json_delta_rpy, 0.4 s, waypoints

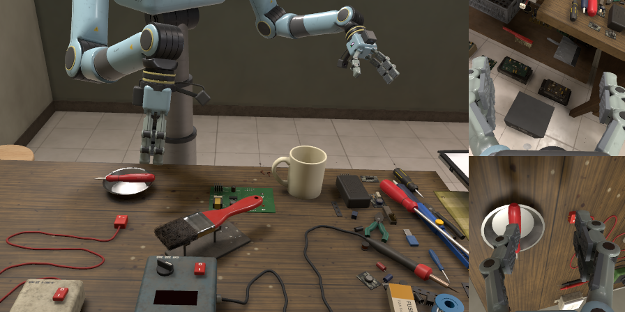R 473 -429 103, 14 -28 -95, 77 -57 28, 60. L 590 255 142, 75 -44 -50, -40 -90 19, 104. Camera 1140 -874 567, -60 62 -50, 71 71 3

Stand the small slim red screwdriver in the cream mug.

{"right": {"position": {"x": -53.6, "y": 9.4, "z": -17.0}, "rotation": {"roll": -0.4, "pitch": 0.5, "yaw": -8.2}}, "left": {"position": {"x": 0.0, "y": 0.1, "z": 0.0}, "rotation": {"roll": 0.0, "pitch": 0.0, "yaw": 0.1}}}
